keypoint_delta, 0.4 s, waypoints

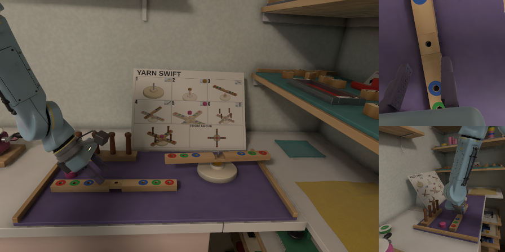R -207 365 521, 60 80 5, 9 -1 -100, 44. Camera 418, 2 38 93, 100 -5 0

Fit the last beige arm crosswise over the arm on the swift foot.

R504526503501500500500500500
